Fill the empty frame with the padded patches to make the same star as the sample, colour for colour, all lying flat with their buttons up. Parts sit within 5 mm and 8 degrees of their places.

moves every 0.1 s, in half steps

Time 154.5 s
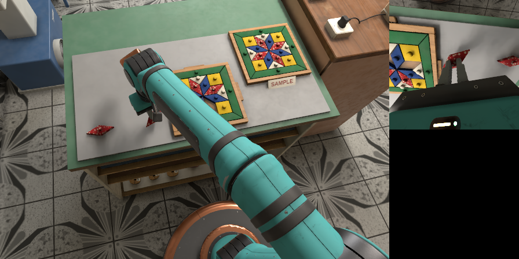C566 R481688352500600500414500449012

R622486573500542500500
R630498576501544498500
R620512570501540498500
R602522558501534498500
R575524543501526498500
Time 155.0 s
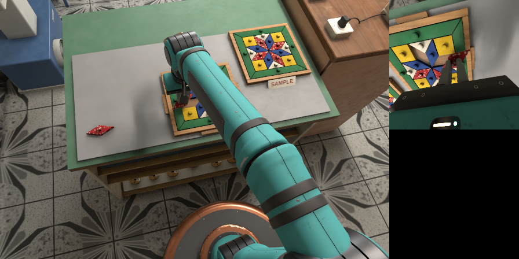C566 R504688366499600500403499475012

R552520528501518498500
hold
R513504507
hold
hold
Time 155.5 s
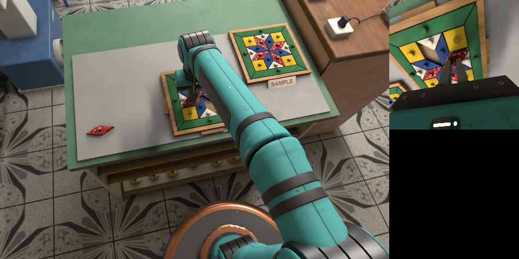C566 R510690370500600500402500482012

hold
R500512498500502500500
R502524498
R502532498
R502532498
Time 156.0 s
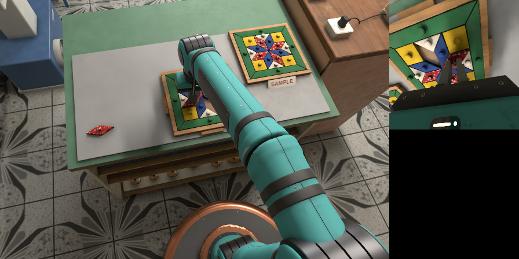C566 R510694370500600500401500483012

R500526498
R500520498
hold
hold
hold
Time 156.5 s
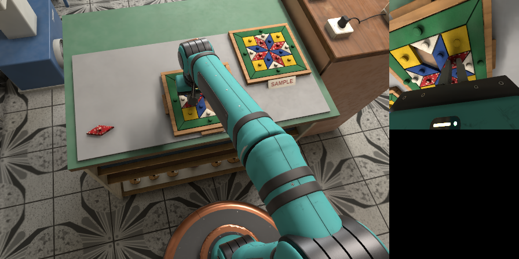C566 R510698370500600500401500483012

R500500498500500500512
hold
hold
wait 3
R500474498
R496452497500500500507
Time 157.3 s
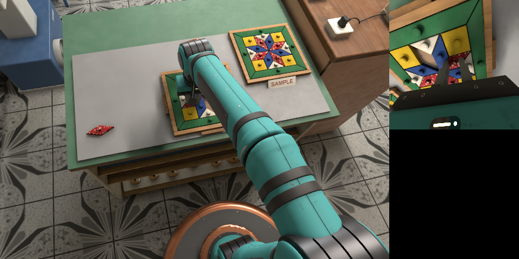C566 R510698370500600500401500483024

R479444490
R455454480
R414472467500498500500
R382484455500496500500
R361492447
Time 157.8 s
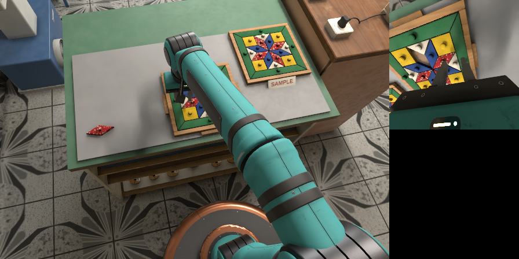C566 R499689366500600500402500482031

R354496443500496500500
R352496442500496502500
R350498441500496502500
R350498442500496502500
R351500441500496502500
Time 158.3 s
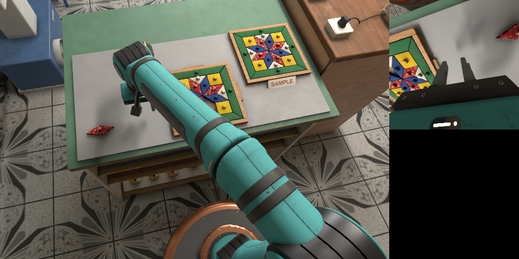C566 R470689355501600500402501480031

R351500442500496502500
R353502442500496502500
R366508448500496502500
R385514454
R417514466
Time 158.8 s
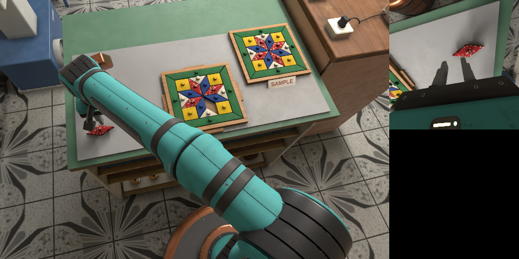C566 R441690345501600500403501477031

R446512477
R470506487
hold
R497498497
hold
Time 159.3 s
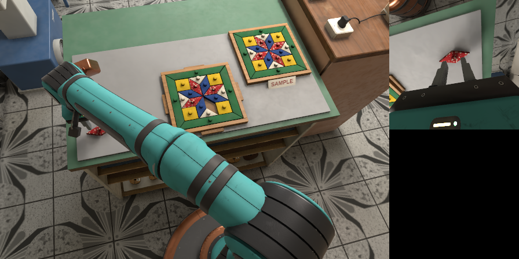C566 R434692342500600500403500477031

hold
hold
R502516500
R502532500
R504540501500498500500
R502532499
